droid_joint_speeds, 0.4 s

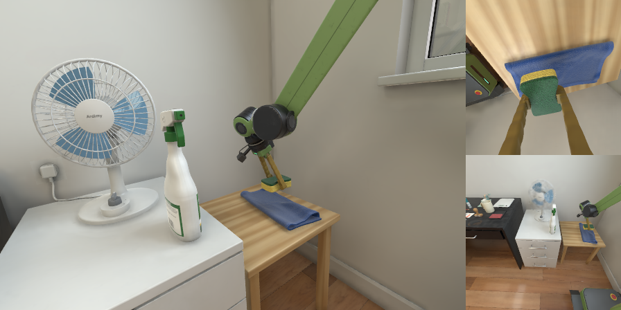R joints -12 51 142 -24 98 -72, 780 57 133, -6 -42 -91, 99 -13 -1, 52. Torso joints 49. Camera 264 587 422, 81 -54 -23, -57 -82 -6

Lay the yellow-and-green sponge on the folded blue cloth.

[0.15, 0.36, -0.01, -0.02, -0.06, -0.13, 0.47, 0.000]
